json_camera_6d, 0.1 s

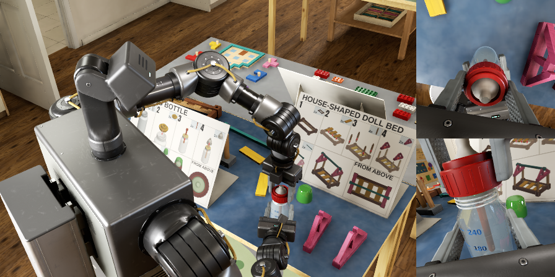R 229 220 1525, 23 -57 79, 97 9 -22, 59. L 225 169 1477, 6 78 62, 78 35 -52, 57. Base. Camera 1197, -6 -79 -61
{"right": {"position": [0.229, 0.220, 1.525], "rotation": [-0.050, -0.817, -0.574, 0.972, 0.092, -0.216], "gripper": 0.059}, "left": {"position": [0.225, 0.169, 1.477], "rotation": [0.624, -0.516, 0.587, 0.779, 0.350, -0.520], "gripper": 0.057}, "base": [0.000, 0.000, 0.000]}

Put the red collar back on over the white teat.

{"right": {"position": [0.229, 0.224, 1.527], "rotation": [-0.050, -0.821, -0.568, 0.972, 0.091, -0.216], "gripper": 0.045}, "left": {"position": [0.225, 0.171, 1.480], "rotation": [0.744, -0.452, 0.493, 0.665, 0.430, -0.610], "gripper": 0.045}, "base": [0.000, 0.000, 0.000]}
